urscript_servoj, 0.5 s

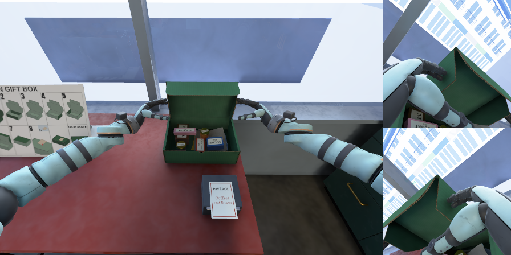R joints 49 57 -56 80 15 22 133, 618 -177 1023, 14 99 -3, 99 -14 0, 81, tips 12 -11 103, 18 89 104, 3 90 106. L joints 47 46 -48 85 2 7 145, 615 95 1025, 15 -99 -2, -99 -15 0, 81, tips 12 11 103, 18 -89 104, 3 -89 105. Torso joints 277. Base. Head 0 39. Camera 127 0 1408, 71 0 -70, 0 -100 0
servoj([0.8629, 1.0035, -0.9727, 1.3981, 0.2677, 0.3869, 2.3150]) # right
rq_move(0) # right
set_thumb([0.012, -0.011, 0.103]) # right
set_index([0.018, 0.089, 0.104]) # right
set_middle([0.003, 0.090, 0.106]) # right
servoj([0.8148, 0.8101, -0.8339, 1.4762, 0.0336, 0.1273, 2.5238]) # left
rq_move(0) # left
set_thumb([0.012, 0.011, 0.103]) # left
set_index([0.018, -0.089, 0.104]) # left
set_middle([0.003, -0.089, 0.105]) # left
set_torso([0.277])
set_base([0.000, 0.000, 0.0000])
set_head([-0.0008, 0.6813])

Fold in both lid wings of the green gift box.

servoj([0.7770, 1.0309, -0.9319, 1.4926, 0.2738, 0.3443, 2.2690]) # right
rq_move(1) # right
set_middle([0.003, 0.087, 0.106]) # right
servoj([0.7453, 0.8414, -0.8249, 1.5719, 0.0356, 0.0764, 2.5064]) # left
set_thumb([0.012, 0.011, 0.104]) # left
set_index([0.018, -0.090, 0.104]) # left
set_middle([0.003, -0.088, 0.106]) # left
set_base([0.000, 0.000, -0.0001])
set_head([-0.0004, 0.6796])
